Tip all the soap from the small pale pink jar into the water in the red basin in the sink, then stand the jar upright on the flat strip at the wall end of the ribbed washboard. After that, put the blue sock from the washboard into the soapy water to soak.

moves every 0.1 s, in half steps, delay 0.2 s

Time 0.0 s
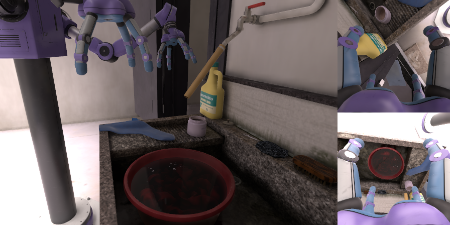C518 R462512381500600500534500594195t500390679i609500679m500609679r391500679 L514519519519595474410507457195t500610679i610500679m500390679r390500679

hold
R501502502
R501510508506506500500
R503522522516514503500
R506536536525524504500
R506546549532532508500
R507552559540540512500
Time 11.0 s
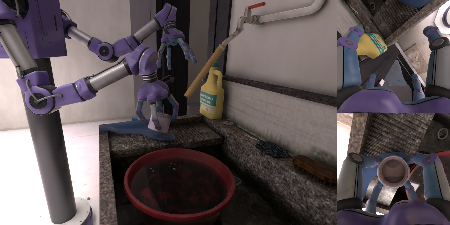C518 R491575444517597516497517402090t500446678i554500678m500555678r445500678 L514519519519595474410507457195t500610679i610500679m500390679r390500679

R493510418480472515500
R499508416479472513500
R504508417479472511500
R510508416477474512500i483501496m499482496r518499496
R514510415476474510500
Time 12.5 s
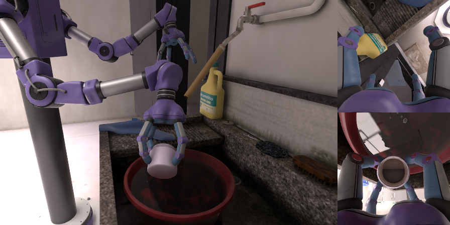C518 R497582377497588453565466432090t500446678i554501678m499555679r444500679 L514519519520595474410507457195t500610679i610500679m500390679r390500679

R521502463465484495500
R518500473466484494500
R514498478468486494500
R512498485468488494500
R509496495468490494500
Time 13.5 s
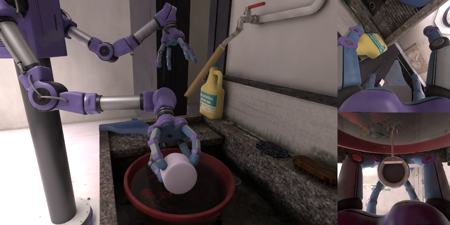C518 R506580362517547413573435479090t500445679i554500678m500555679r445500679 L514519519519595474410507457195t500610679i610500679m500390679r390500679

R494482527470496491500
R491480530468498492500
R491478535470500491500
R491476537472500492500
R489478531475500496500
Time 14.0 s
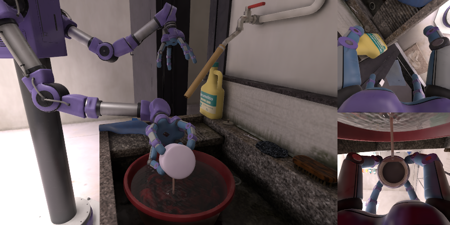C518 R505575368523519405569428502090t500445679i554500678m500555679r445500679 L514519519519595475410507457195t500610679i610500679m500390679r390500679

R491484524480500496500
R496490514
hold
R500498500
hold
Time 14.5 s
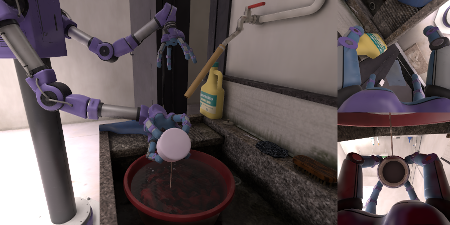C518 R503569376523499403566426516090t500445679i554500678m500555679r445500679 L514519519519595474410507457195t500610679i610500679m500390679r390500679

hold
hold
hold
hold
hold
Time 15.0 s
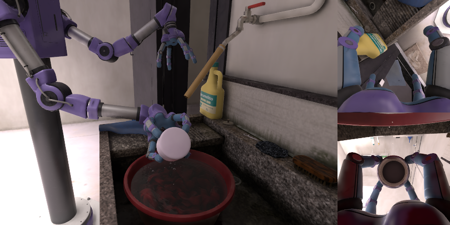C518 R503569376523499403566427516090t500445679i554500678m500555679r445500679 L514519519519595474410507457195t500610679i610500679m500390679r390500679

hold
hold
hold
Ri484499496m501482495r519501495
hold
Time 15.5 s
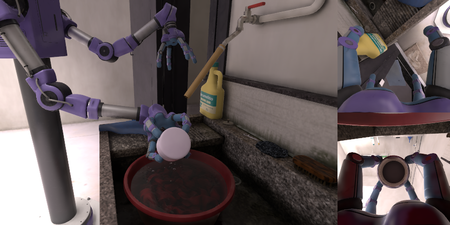C518 R503569376523499403566427516090t500445679i554500678m500555679r445500679 L514519519519595474410507457195t500610679i610500679m500390679r390500679

hold
hold
hold
hold
hold
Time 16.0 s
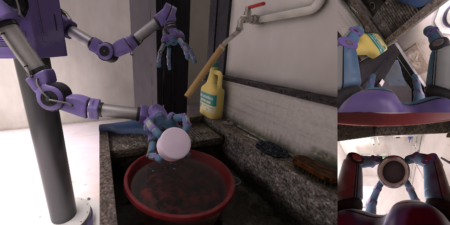C518 R503569376523499403566427516090t500445679i554499679m501555679r445500679 L514519519519595474410507457195t500610679i610500679m500390679r390500679

hold
hold
hold
hold
Ri483500496m499482495r518500495
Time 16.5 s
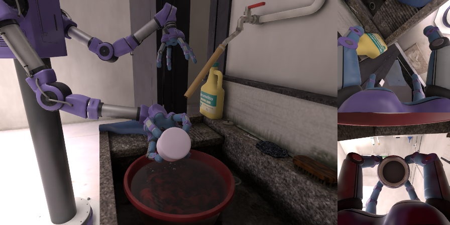C518 R503569376523499403566427516090t500445679i554499679m501555679r445500679 L514519519519595474410507457195t500610679i610500679m500390679r390500679

hold
hold
hold
hold
hold
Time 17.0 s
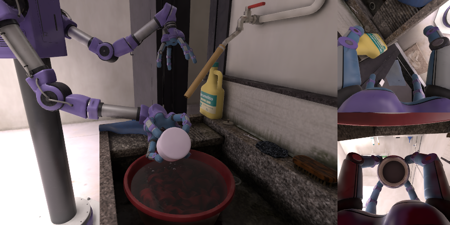C518 R503569376523499403566427516090t500445679i554500679m500555679r445500679 L514519519519595474410507457195t500610679i610500679m500390679r390500679

hold
R503512491510500499500
R504524482523502499500
R506528479530504502500
R505528484534504506500
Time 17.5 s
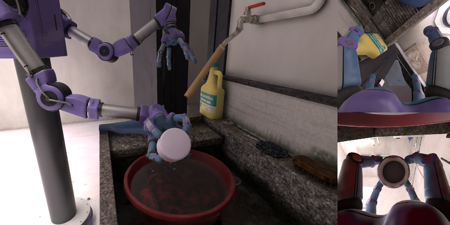C518 R503570375523502403566426514090t500445679i554500679m500555679r445500679 L514519519519595474410507457195t500610679i610500679m500390679r390500679

R503524491534504507500
R499522496537504509500
R495516504537506509500
R492512509536506507500
R489508516536508507500i484501496m499482495r519499495
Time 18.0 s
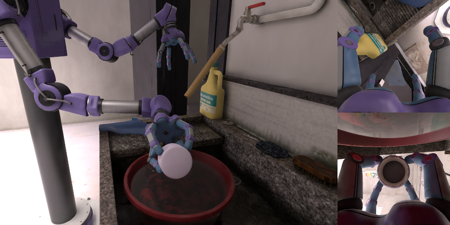C518 R504578371519533407569429489090t500445679i554500679m500555679r445500679 L514519519519595474410507457195t500610679i610500679m500390679r390500679

R485506524536510507500
R483502531535512505500
R481500538535512505500
R479496545535514503500
R479494549535516503500
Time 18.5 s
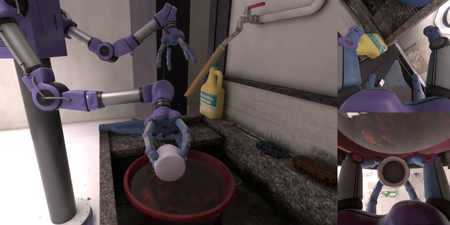C518 R500581377510562422571441462090t500445679i554500679m500555679r445500679 L514519519519595474410507457195t500610679i610500679m500390679r390500679

R478492554535516503500
R477492558534516501500
R479492562534518499500
R480492566534520499500
R483490569534520499500
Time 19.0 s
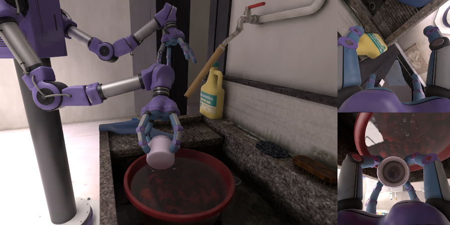C518 R494581391501582443566457439090t500445679i554500679m500555679r445500679 L514519519519595474410507457195t500610679i610500679m500390679r390500679

R486490572534520499500
R491492573533522497500
R493492574530524496500
R498492575530524494500
R502492575529524492500
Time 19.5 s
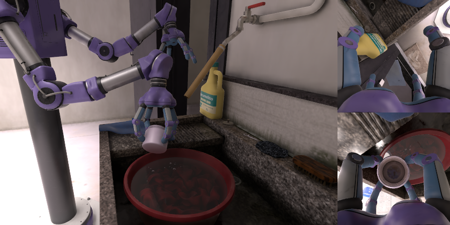C518 R489579412496596474552480417090t500445679i554500679m500555679r445500679 L514519519519595474410507457195t500610679i610500679m500390679r390500679

R508494573529524492500
R514494573528524490500i484499496r519500494
R520494571528524489500
R524496570527524487500
R533498567525524487500
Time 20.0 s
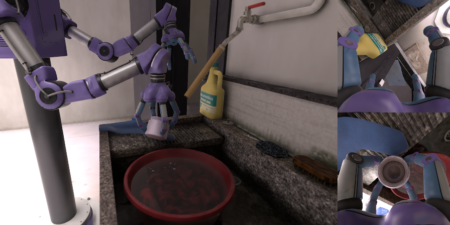C518 R491576433501600500531500405090t500445679i554500679m500555679r445500679 L514519519519595474410507457195t500610679i610500679m500390679r390500679

R539500565525526485500
R546500562522526484500
R553502558521526482500
R563504555521526482500
R572508552519526481500
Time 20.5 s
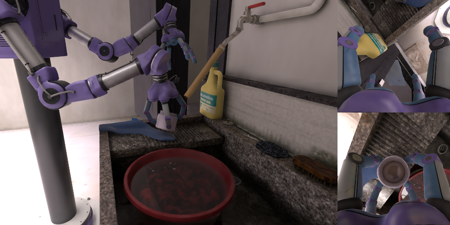C518 R501576453516596521510520402090t500445679i554500679m500555679r445500679 L514519519519595475410507457195t500610679i610500679m500390679r390500679

R581510547518526479500
R586514543518528477500
R591518533514526478500
R589522527512522479500
R580522517509518482500
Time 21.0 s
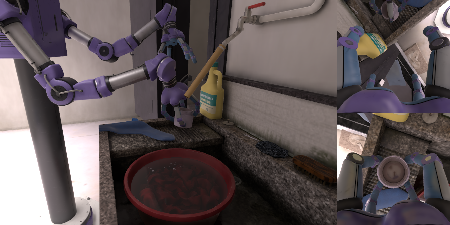C518 R522578467538587532491537408090t500445679i554500679m500555679r445500679 L514519519520595475410507457195t500610679i610500679m500390679r390500679

R565524510506514487500
R549524507503510491500
R533524504500506494500
R515516501
hold
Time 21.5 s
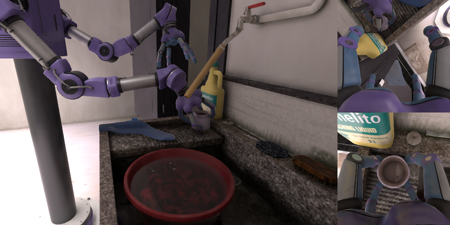C518 R542583472552579532482546413090t500445679i554500679m500555679r445500679 L514519519520595475410507457195t500610679i610500679m500390679r390500679

hold
hold
hold
R500506500
R500510500
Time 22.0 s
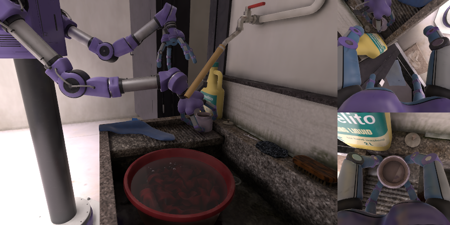C518 R544585472554579531482546413090t500445679i554500679m500555679r445500679 L514519519519595474410507457195t500610679i610500679m500390679r390500679

R500512500
R500512500
R499512498
R500500500
hold
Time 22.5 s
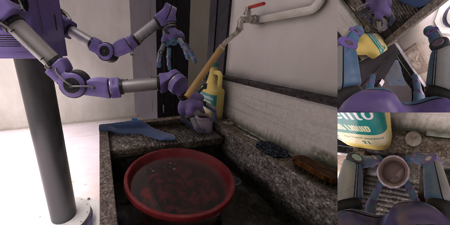C518 R544587472554578531482546413090t500445679i554499679m500554678r445500678 L514519519519595474410507457195t500610679i610500679m500390679r390500679

R500500500i484502496m499484496r518500495
hold
hold
hold
Rt500509498i488501497m499488497r513500497
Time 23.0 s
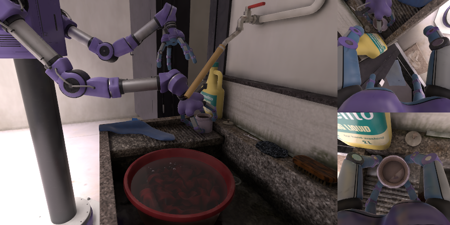C518 R544587472554579531482546413090t500445679i554499679m501554678r445500678 L514519519519595474410507457195t500610679i610500679m500390679r390500679

Rt500503499i497500499m500496499r504500499
Rt500499500i501500500m500501500r499500500
Rt500497500i503500500m500503500r497500500
Rt500497500i503500500m500503500r497500500
hold
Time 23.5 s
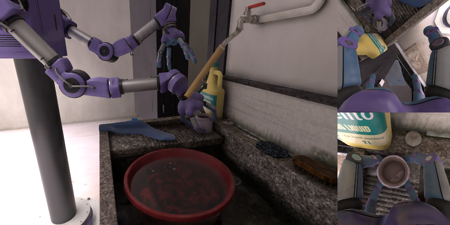C518 R544587472554579531482546413092t500444679i556499679m501555678r444500678 L514519519519595474410507457195t500610679i610500679m500390679r390500679

Ri502500500m500502500
Rt500499500
R497496499i501501500
R484484497501500497500i501501500r499500500
R469472496501498497500
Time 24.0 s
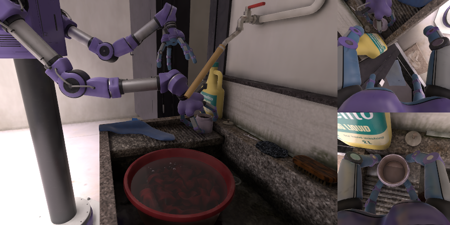C518 R544587472554579531482546413098t500441679i559499679m501559678r441500678 L514519519519595474410507457195t500610679i610500679m500390679r390500679

R453464499501494496500
R439462506500490494500
R420466512500486494500m499501500
R406468517501480491500
R400476517502474489500
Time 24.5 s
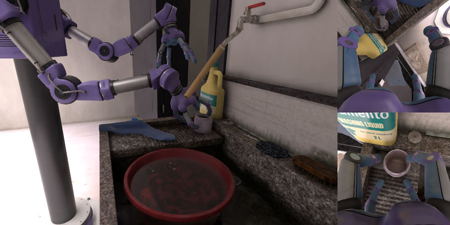C518 R534580471556576533487547413099t500440679i559500679m501559678r441500678 L514519519519595474410507457195t500610679i610500679m500390679r390500679

R399484513502470489500
R400492504503466491500
R403498495506464492500
R410506482505462496500
R417512473504460499500
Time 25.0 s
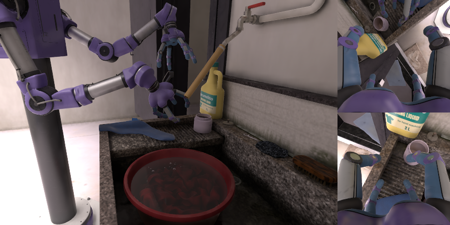C518 R507573475554570546513548413100t500440679i559500679m500560678r441500678 L514519519519595474410507457195t500610679i610500679m500390679r390500679

R425516464503462501500
R432520462503464503500
R449524467502468506500
R466524475500472506500
R480524486500478506500
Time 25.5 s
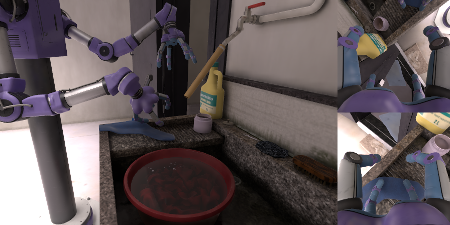C518 R485576469537568563541549423100t500440679i559500679m500560678r441500678 L514519519519595474410507457195t500610679i610500679m500390679r390500679

R491520492501484504500
R497512497501492502500
hold
hold
hold
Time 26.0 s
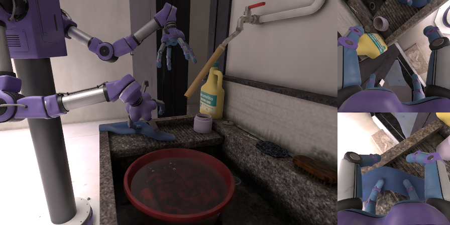C518 R479582465523569569552551432100t500440679i559500679m500560678r441500678 L514519519519595474410507457195t500610679i610500679m500390679r390500679

R503502501
R503508501
R501512502
R500512500
R500512500
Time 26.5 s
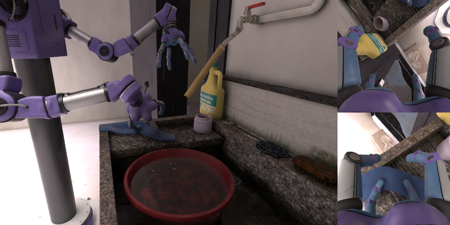C518 R479582465523569569552551432100t500440679i559500679m500560678r441500678 L514519519519595474410507457195t500610679i610500679m500390679r390500679

R500512500
R500512500r499501501
R500500500m500501501r498502501
Rr497503501
Rr496504501
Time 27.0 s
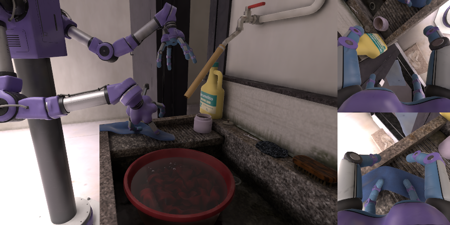C518 R479585465523569569552551432099t500440679i559500679m500558678r443498678 L514519519519595474410507457195t500610679i610500679m500390679r390500679

hold
Rm499502501
Rr496503501
Rt500505500i496500500m500497500r502502501
R499506496t500507499i490500498m500489498r510501498
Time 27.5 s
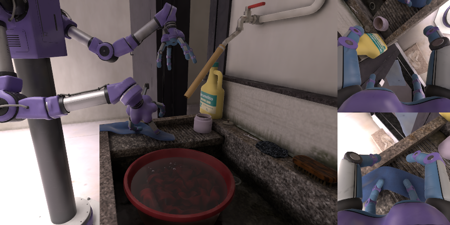C518 R479584465523569569552551431100t500440679i559500679m500559679r442499679 L514519519519595474410507457195t500610679i610500679m500390679r390500679

R498508494t500504500i496500500m500495500r504501500
R498508494t500505500i496500500m499495500r504501500
R499506496t500504500i496500500m499496500r504501500
R499508496t500513496i481500495m499482495r518501495
R499508496t500504500i491500500m499496500r503501501
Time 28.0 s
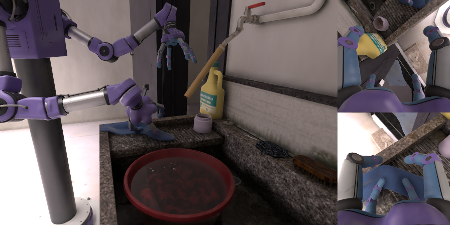C518 R479585464523569569552551432086t500446679i554500678m501552679r448499678 L514519519519595474410507457195t500610679i610500679m500390679r390500679

R499506496t500502501i498500501m499498501r501501502
R499504496t500505502i501500503m500501503r499501503
R498506494t500508501i498500502m500498502r502501502
R498508494t500508500i491500500m500492501r503501501
R498508494t500505500i495500500m499496500r503502501
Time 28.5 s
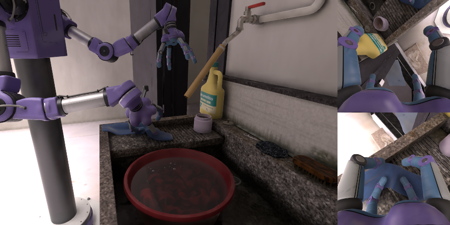C518 R479587464523569569552551432070t500454678i543500678m500543678r458499678 L514519519519595474410507457195t500610679i610500679m500390679r390500679

R498508494t500505500i490500500m499495500r509502501
R498510494t500504500i495500500m499495500r504502500
R498510494t500510500i490500500m499490500r508502500
R498508494t500505500i494500499m498496500
R498508494t500509500i490500500m498492500r509502501
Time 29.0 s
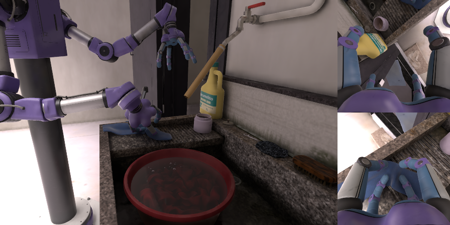C518 R479588462523569569552551432049t500465679i534500679m502534678r468498679 L514519519519595474410507457195t500610679i610500679m500390679r390500679

R498508494t500505500i495500500m498496501r504502501
R496508495t500510500i490500500m498491501r504502500
R496508495t500505500i494500500m498496501r505502500
R498510494t500510500i494500499m498491500r510502500
R498508494t500505500i494500500m498495500r504502501
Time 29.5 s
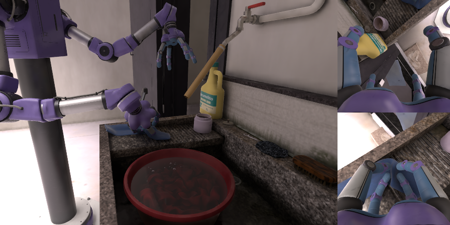C518 R478589461523569569552551432026t500477679i523500679m502523679r477498679 L514519519519595474410507457195t500610679i610500679m500390679r390500679

R499508496t500505500i494500500m497495500r505503500
Rt500502499i496500499m496496499r503503499
Rt500508496i490500494m496488494r512504494
Rt500505500i495500500m496494500r505504500
Ri497500501m496497500r500504500
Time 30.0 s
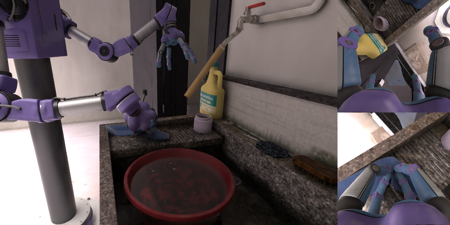C518 R478590460523569569552551432010t500486679i514500679m504516680r485496679 L514519519519595474410507457195t500610679i610500679m500390679r390500679

Rt500504500i497500501m496499499
Rt500507499i493500499
Rt500507499i492500501
Rt500508500i492500501
Rt500510498i489499497m496495497r504503498
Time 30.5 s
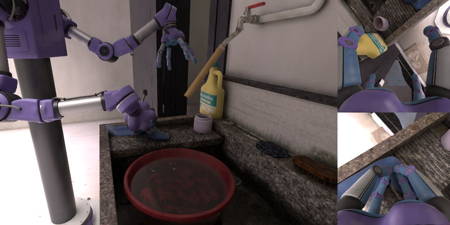C518 R478590460523569569552551432007t500489680i512500680m504515680r485497679 L514519519519595474410507457195t500610679i610500679m500390679r390500679

Rt500517489i475499485m496479488r519503489
Rt500527480i459498472m496465477r533503478
Rt500532474i451497462m496459469r539502470
Rt500532476i451498463r537503471
hold
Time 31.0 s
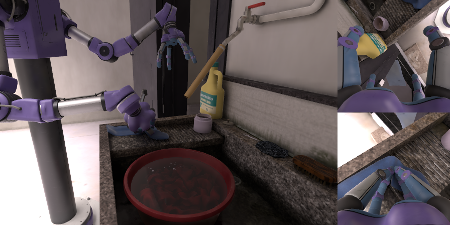C518 R478591460523569569552551432002t500493681i509502683m504514679r487497678 L514519519519595474410507457195t500610679i610500679m500390679r390500679

R497500499t500531477i452498463
R497492499
R498482501
R500466500
R502454499
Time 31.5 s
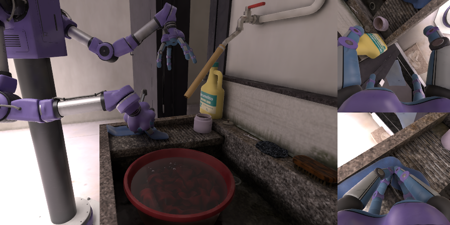C518 R478590460523569569552551432001t500493680i508502683m503513678r488497677 L514519519519595474410507457195t500610679i610500679m500390679r390500679

R502446499
R500448500
R500454500
R500466500
R501482502
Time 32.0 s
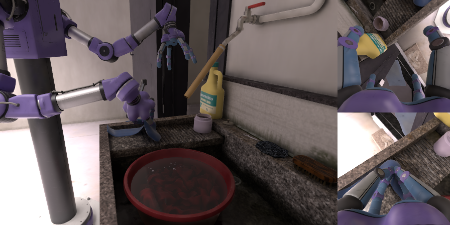C518 R478578460523569569552551431001t500493680i508502683m503513678r488497677 L514519519519595474410507457195t500610679i610500679m500390679r390500679

hold
R500500500
hold
hold
hold
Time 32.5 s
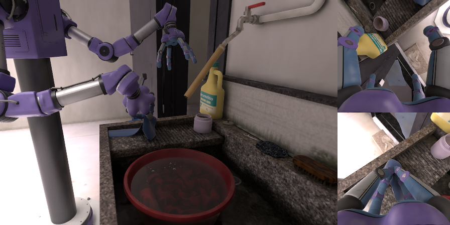C518 R478573460523569569552551432001t500493680i508502683m503513678r488497677 L514519519519595474410507457195t500610679i610500679m500390679r390500679

hold
R499472498501506502500
R501442496502512506500
R507422489504520507500
R514412480506524506500
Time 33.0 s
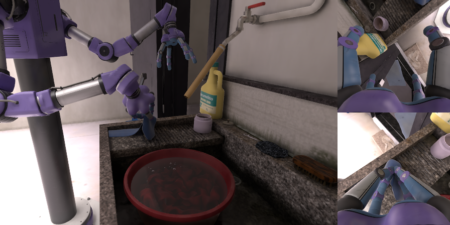C518 R478571460524569568551551431001t500493680i508502683m503513678r488497677 L514519519519595474410507457195t500610679i610500679m500390679r390500679

R520408464506528506500r537502472
R527412449506532506500
R532426432508532504500
R536440420508532504500
R540458411506532504500
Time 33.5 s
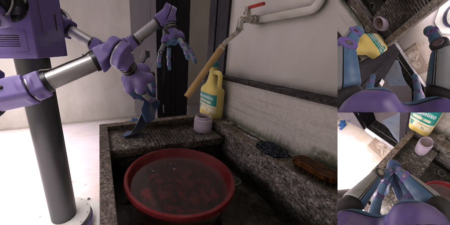C518 R482548452535568564530557424001t500493680i508502683m503513678r488498677 L514519519519595474410507457195t500610679i610500679m500390679r390500679

R540472404506532504500
R538488401506530506500
R535504397506530506500
R532524401507530508500
R529538404505528509500
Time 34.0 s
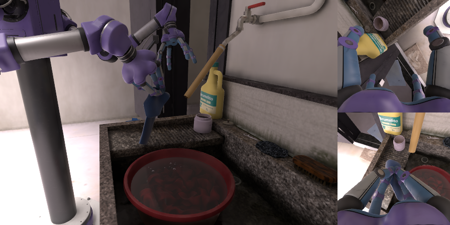C518 R493538427549567556503562422000t500493680i508502683m503513678r488498677 L514519519520595474410507457195t500610679i610500679m500390679r390500679

R527554411507528508500
R524568420508528510500
R521580430508526512500
R519586439508524512500
R518592446508524510500
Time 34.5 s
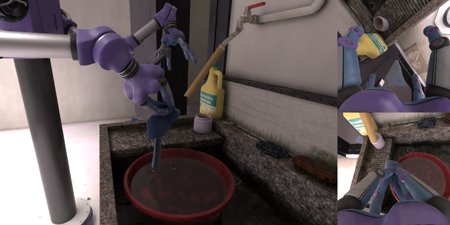C518 R501549402557568546478567429000t500493680i508502683m503513678r488498677 L514519519520595474410507457195t500610679i610500679m500390679r390500679

R516594454508522510500
R516594461508520512500
R518588466508520512500
R519584468506518511500
R520580470506518511500
